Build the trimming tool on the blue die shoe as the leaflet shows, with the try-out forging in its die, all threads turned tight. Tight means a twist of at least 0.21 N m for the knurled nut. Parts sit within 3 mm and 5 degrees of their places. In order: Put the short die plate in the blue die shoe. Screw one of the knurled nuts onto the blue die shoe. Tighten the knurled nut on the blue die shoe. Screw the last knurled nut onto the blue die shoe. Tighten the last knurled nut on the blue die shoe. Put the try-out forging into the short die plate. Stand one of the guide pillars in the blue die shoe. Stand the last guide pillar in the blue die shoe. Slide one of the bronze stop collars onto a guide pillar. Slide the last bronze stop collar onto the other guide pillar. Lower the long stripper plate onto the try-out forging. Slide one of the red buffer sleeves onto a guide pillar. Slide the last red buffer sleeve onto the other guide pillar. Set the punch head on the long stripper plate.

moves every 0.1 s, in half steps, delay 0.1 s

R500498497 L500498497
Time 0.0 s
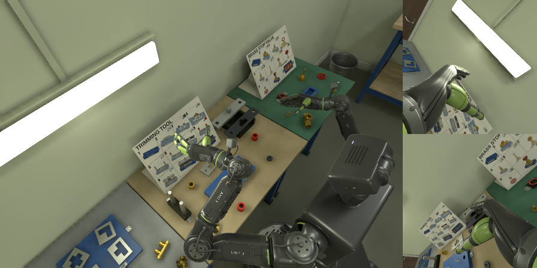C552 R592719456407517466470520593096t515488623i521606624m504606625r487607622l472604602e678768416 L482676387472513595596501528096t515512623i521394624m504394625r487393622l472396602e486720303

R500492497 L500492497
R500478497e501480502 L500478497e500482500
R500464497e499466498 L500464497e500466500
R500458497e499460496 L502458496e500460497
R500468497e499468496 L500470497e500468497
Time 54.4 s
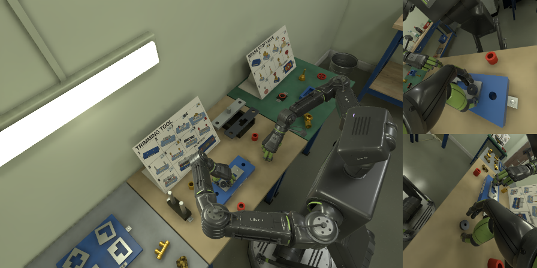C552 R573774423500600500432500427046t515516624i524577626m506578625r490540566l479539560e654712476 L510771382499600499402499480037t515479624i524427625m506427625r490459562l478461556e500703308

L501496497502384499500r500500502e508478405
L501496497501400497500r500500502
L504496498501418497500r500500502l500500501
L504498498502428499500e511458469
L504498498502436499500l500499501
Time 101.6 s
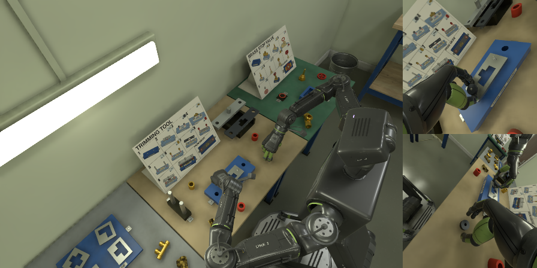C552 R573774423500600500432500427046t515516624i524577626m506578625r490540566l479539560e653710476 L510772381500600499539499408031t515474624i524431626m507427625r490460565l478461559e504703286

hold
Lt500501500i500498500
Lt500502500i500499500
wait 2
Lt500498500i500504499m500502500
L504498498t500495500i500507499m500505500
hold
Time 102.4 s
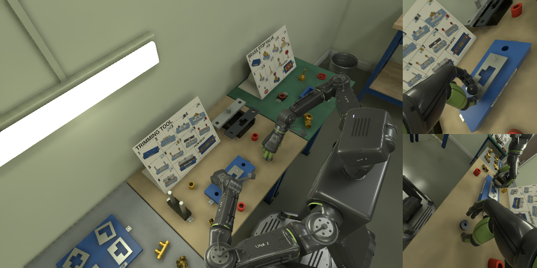C552 R573774423500600500432500427046t515516624i524577626m506578625r490540566l479539560e653710476 L510772381500600499539499408030t515476624i524431625m507431625r490460566l478461559e504703286

Lt500496500i499500500m500502500
Lt500499500i499502500
Lt501483495i498509498m499508497r500500499l501500499
Lt503470488i498517495m499516494r500500497l501500497
Lt504463482i497522492m499520491
Lt504464483r500500497
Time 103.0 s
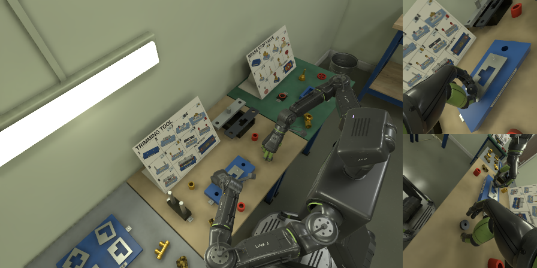C552 R573774423500600500432500427046t515516624i524577626m506578625r490540566l479539560e653710476 L511772381500600499539499408021t516470624i524433626m506434625r491460563l479461557e504703286

Li497522492m499519491r500500497l500500498
Ll500500498
Lt503464483r500500497l500499498
Lr500500497l500499498
hold
L502498499500516500500m500518492r499499498l500499498
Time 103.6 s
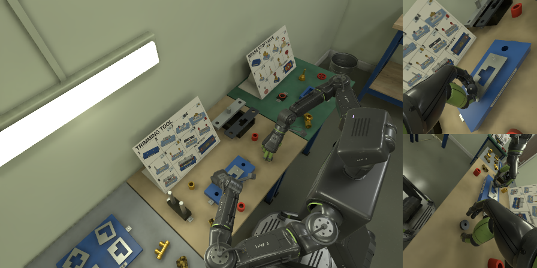C552 R573774423500600500432500427046t515516624i524577626m506578625r490540566l479539560e653710476 L511772381500600499539499408020t516469624i525434625m505435625r491460559l479460554e504703286

L502498499500536500500
L502498499500548500500
L502498499500550500500t500464483r500499499l500499499
L504498498500536500500
L504498500500518500500i496523491m502515493r500498499e498488505
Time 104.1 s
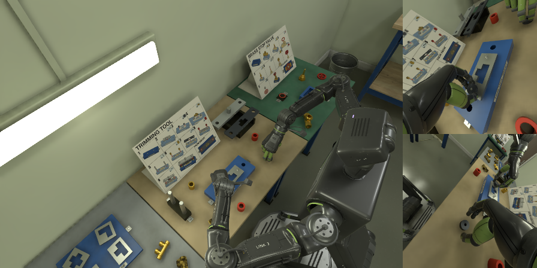C552 R573774423500600500432500427046t515516624i524577626m506578625r490540566l479539560e653710476 L510772381500600499509499400020t520470624i525433626m504437624r490459557l478459552e504701285

hold
Lt497464483
hold
hold
L508498498500516500500
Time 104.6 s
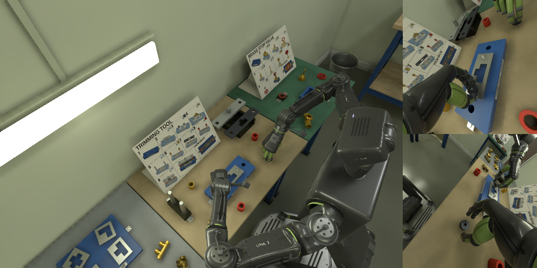C552 R573774423500600500432500427046t515516624i524577626m506578625r490540566l479539560e653710476 L510772381500600499502499400020t519470624i526434625m506436624r490458556l478458551e504699285

L508498498500532500500
L508498498500538500500
L508498498500536500500
L508498498500524500500t495464482i495521492m500515493
hold
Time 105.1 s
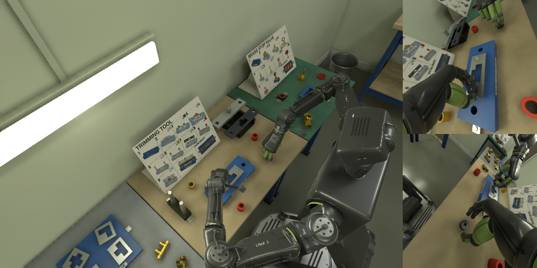C552 R573774423500600500432500427046t515516624i524577626m506578625r490540566l479539560e653710476 L510772381500600500479500402020t519470624i526435625m506436624r490458556l478458551e504700286

hold
hold
R502500499
R499504498499500503500 Lt494464482
R499508498
R502510499
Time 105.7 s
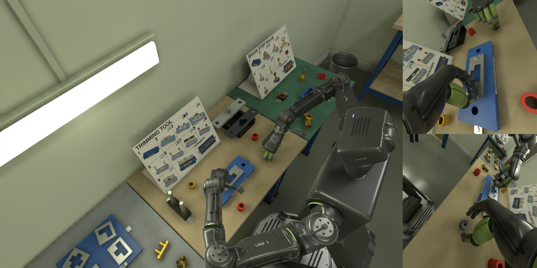C552 R573774423499600500432499427046t515516624i524577626m506578625r490540566l479539560e653710476 L510772381500600500475500403020t519470624i524434625m506436624r490458556l478458551e504701286

R502510499 Lt493464482
R502510499
R502510499
R502510499
R502508499 Lt492464482
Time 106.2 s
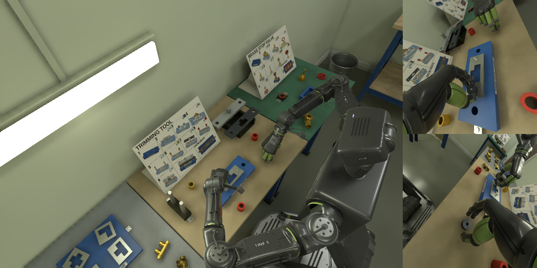C552 R573778423499600500432499427046t515516624i524577626m506578625r490540566l479539560e653712476 L510772381500600500475500403020t518470624i524434625m506436624r490458556l478458551e504701286

R502508499
R504508498
R504510498
R502510499
R502498499 L502498499500500500500
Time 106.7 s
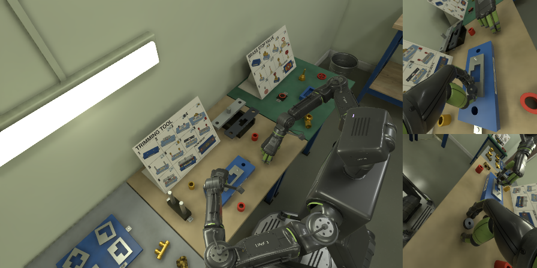C552 R573781423498600500432499427046t515516624i524577626m506577625r490540566l479539560e652712476 L510772381500600500476500403020t516470624i524434625m506435625r490458556l478458551e504701286

hold
hold
hold
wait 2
R502496499
R502494499
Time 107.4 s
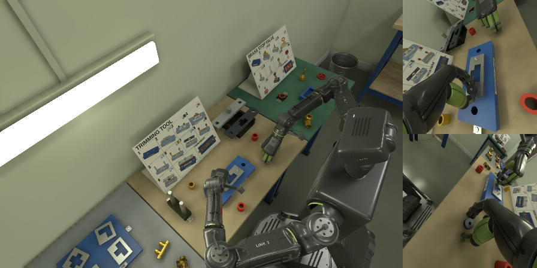C552 R573780423499600500432499427046t515516624i524577626m506578625r490540566l479539560e652712476 L510772381501600500477500403020t514470624i524434625m506435625r490458556l478458551e504701286

hold
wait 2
Rt500505500i500495500m500495500 Lt497481493i498511497m500508497
Lt501500500i500501500m500501500
Rt500505500i500494500m500495500 Lt500502500i500498500m500498500
Rt500504500i500494500m500495500 Lt499503500i500496500m500496500
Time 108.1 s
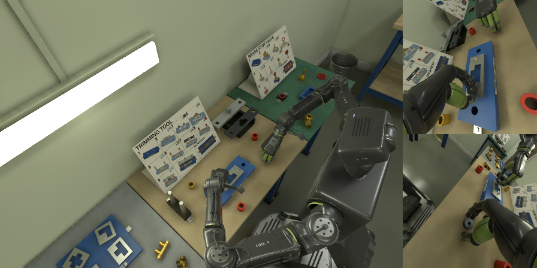C552 R573780423499600500432499427039t515520624i524574626m506574625r490540566l479539560e652712476 L510772381500600500476500403022t515471624i524434625m506435625r490458556l478458551e504701286

Rt500504500i500494500m500495500 Lt499511500i500490500m500489500r500501502l500501501
Rt500504500i500494500m500495500 Lt499511500i499490500m500488500r500503503l501502505
Rt500504500i500494500m500495500 Lt500508500i499495500m500494500r500502506l500501503
Rt500505500i500494500m500495500 Lt500502500r500501504l501502505
Rt500502500i500494500m500494500 Li500502500m500502500r500500503l500501504
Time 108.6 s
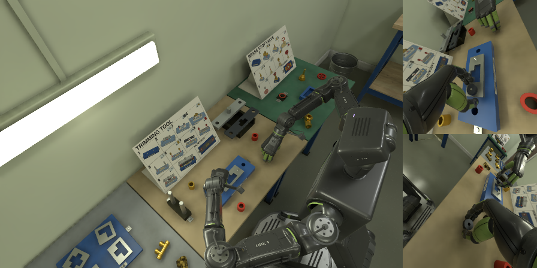C552 R573780423499600500432499427026t515525625i524565626m506567626r490540566l479539560e652712476 L510772381501600500476500403045t514483624i524423625m506422625r490460560l478460555e504701286

Rt500505499i499497499m500498499 Li500501500r500500502
Rt501513496i499495497m500495497r500501498l500501498 Lr500500502
Rt502522494i498492497m500493496r500500497l501500497 Lr500500502l501500501
R502492499t502521493i498491497m500491496r500500497l501500497 L502490499r500500502l501500501
R502480499t501520494i498489497m500490496r500500497l501500497 L502474499r500500502
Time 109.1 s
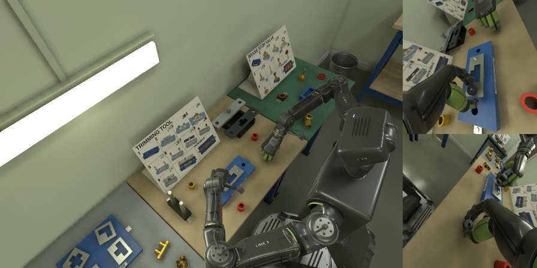C552 R573780423499600500432499427022t516527624i524563625m506565625r490540563l479539558e653712476 L510772381501600500475500403043t515482624i524425625m506424625r490460564l479461559e504701286

R485466492501490502500r500500497 L498464483499512503500
R457456480501472502500r500500497l500500498 L492460452496534505500
R427452466500458500500r500500497l500500498 L483466423494554506500
R406456455500450500500 L476474397492564506500
R397462451500448500500r500501498l500501498 L473482383490568507500e520500453
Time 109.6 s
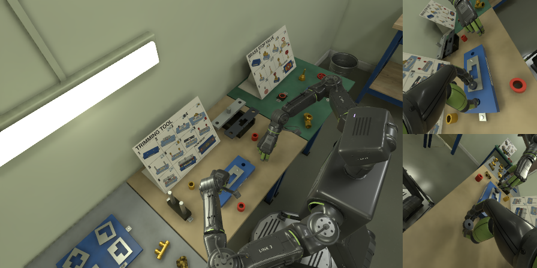C552 R564771420498600500446499416022t515527624i524563625m507565625r490540560l479539554e640711477 L508764372497600498454496411043t515482624i524425625m506424625r490460566l479461559e506700280

R397464451500448500500 L476484379490570507500e519494460
R400464454501448502500 L481486392489568506500
R409468458502446504500t502519494r500501499l500501499 L484490411489558506500
R426480465501456502500e399496439 L487502434493540504500
R448496476e431498453 L490518456496520502500
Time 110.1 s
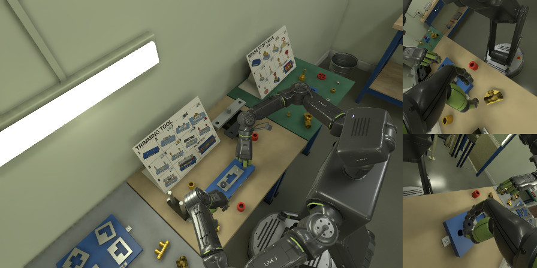C552 R537762407498600500494500400022t515527624i524563625m507565625r490541558l479540552e602711465 L502760343488599495412487454043t515482624i524425625m506424625r490460566l479461559e511700269

R473504487501496502500r499501499l500501499e469502476 L495520473
R492502498 L500510491498500501500
L503500501
hold
hold
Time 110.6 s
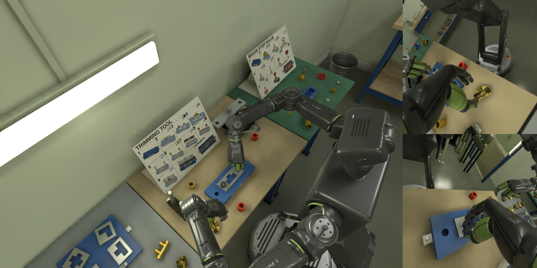C552 R529762403498600500503500400022t515527624i524563625m507565625r490542556l478542551e593711459 L500764336487599495409486462043t515482624i524425625m506424625r490460566l479461559e512702267

L502498499
hold
hold
hold
hold
hold
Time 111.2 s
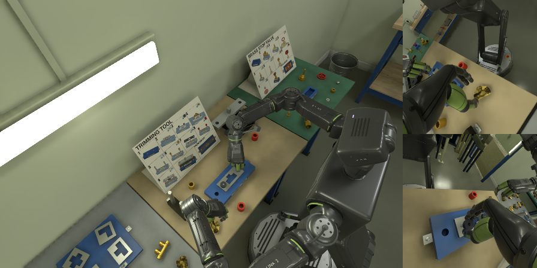C552 R529762403498600500503500400022t515527624i524563625m507565625r490542556l478542551e593711459 L499764336487599494409486462043t515482624i524425625m506424625r490460566l479461559e512702267

R504498503 L504496503
hold
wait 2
R504500498
R503504496
R504506495
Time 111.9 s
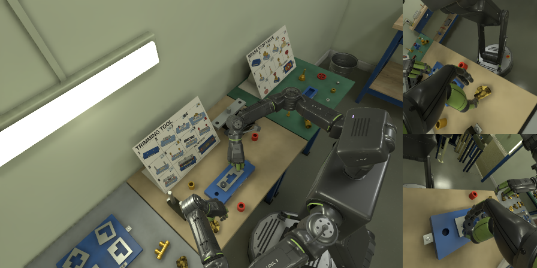C552 R529762403498600500503500400022t515527624i524563625m507565625r490542556l478542551e593711459 L500763336487599495409486462043t515482624i524425625m506424625r490460566l479461559e512702267

R503508496
R503508496t503520494i499490497m499490496r500501499
R503508496
R504508500
R503510501
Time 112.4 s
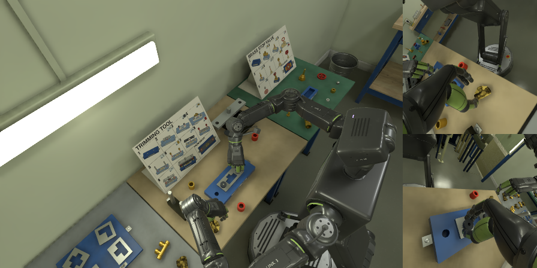C552 R529765402498600500503500400022t516527624i525563625m506565625r490543556l478542551e593712459 L500763336487599495409486462043t515482624i524425625m506424625r490460566l479461559e512702267

R503510501
R503508501
R503508501
R503510501
R504508500
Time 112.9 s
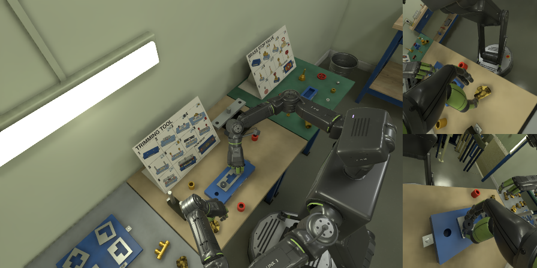C552 R529768402498600500503500400022t516527624i525563625m506565625r490543556l478542551e593714458 L500763336487599495409486462043t515482624i524425625m506424625r490460566l479461559e512702267

R504506500
R503498501
hold
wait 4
R503498501499544498500
R501500502500588496500t502525492i497487496m500489496e545478537
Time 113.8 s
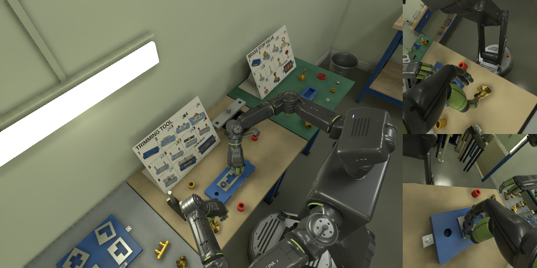C552 R529769402498600500499500400022t516527624i525563625m506565625r490543556l478542551e595714460 L500763336487599495409486462043t515482624i524425625m506424625r490460566l479461559e512702267

R501500502499590498500e540460533
R501498502500576500500m500488496
R499500503500568500500e518452513
R499500503501566502500i498486495
R500500504501564502500e506478503
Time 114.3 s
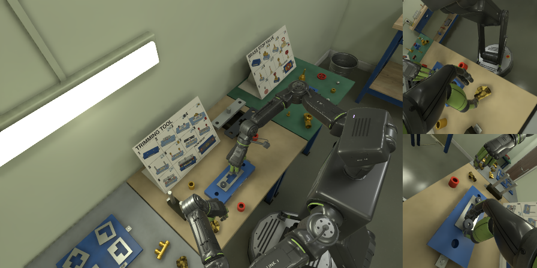C552 R528769402500600499436499424021t515528624i524563626m506565625r490543556l478542551e602705465 L500763336487599495409486462043t515482624i524425625m506424625r490460566l479461559e512702267

R500500504502564499500
R500500504502566499500
R500500504503572501500
R499500507501582502500
R499500507501592502500
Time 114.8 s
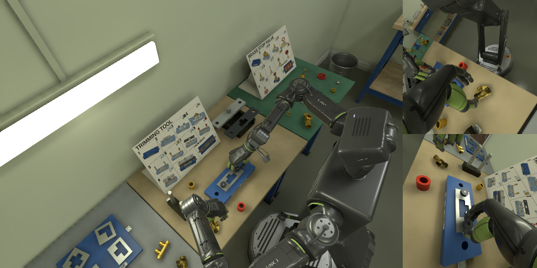C552 R528769402500600499403499475021t516528624i525562625m506564625r490543556l478542551e601703465 L500763336487599495409486462043t515482624i524425625m506424625r490460566l479461559e512701267

R499500507502602499500
R500498509502610499500e426518438
R500498509504614498500
R502498508504616498500e426516422
R503498510504614498500t502527491i497489496m499492496e431478419
